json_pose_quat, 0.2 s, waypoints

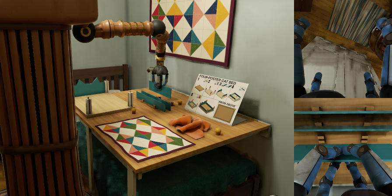R 538 -804 142, 0 0 -100, 90 -43 0, 5, tips 0 -12 178, 11 -1 177, -2 13 178, -13 2 178. L 664 328 39, 0 0 -100, 0 -100 0, 195, tips 0 110 179, 110 0 179, 0 -110 179, -110 0 179. Base. Camera -1393 -290 645, 94 -20 -29, -20 -98 2
{"right": {"position": [0.538, -0.804, 0.142], "rotation": [0.001, 0.847, 0.532, 0.000], "gripper": 0.005, "thumb": [0.000, -0.012, 0.178], "index": [0.011, -0.001, 0.177], "middle": [-0.002, 0.013, 0.178], "ring": [-0.013, 0.002, 0.178]}, "left": {"position": [0.664, 0.328, 0.039], "rotation": [0.001, -1.000, 0.000, 0.000], "gripper": 0.195, "thumb": [0.000, 0.110, 0.179], "index": [0.110, 0.000, 0.179], "middle": [0.000, -0.110, 0.179], "ring": [-0.110, 0.000, 0.179]}, "base": [0.000, 0.000, 0.000]}

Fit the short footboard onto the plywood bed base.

{"right": {"position": [0.537, -0.801, 0.164], "rotation": [-0.001, 0.847, 0.532, 0.000], "gripper": 0.000, "thumb": [-0.001, 0.010, 0.163], "index": [-0.018, 0.007, 0.156], "middle": [0.003, -0.019, 0.154], "ring": [0.021, -0.008, 0.153]}, "left": {"position": [0.664, 0.328, 0.040], "rotation": [0.001, -1.000, 0.000, -0.001]}}
